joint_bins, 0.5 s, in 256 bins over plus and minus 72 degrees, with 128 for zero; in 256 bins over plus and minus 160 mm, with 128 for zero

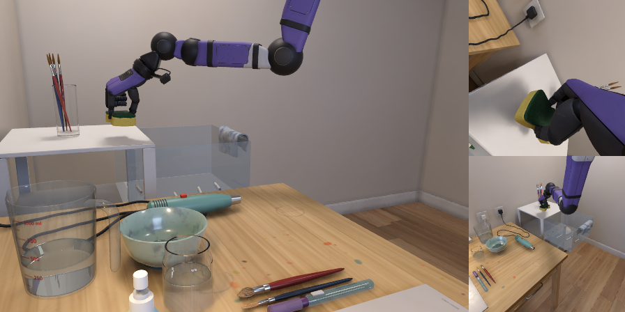R joints -55 9 92 -16 -57 -31, 280 478 190, 39 5 -92, -9 100 2, 18, tips 14 21 123, 15 72 123, 6 35 84, -9 31 76, -18 32 68. Torso joints 517. Camera -819 601 327, 89 -39 -23, -40 -92 2

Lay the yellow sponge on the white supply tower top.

128 132 110 134 142 122 7 128 128 128 128 128 128 128 128 128 128 128 128 128 128 128 128
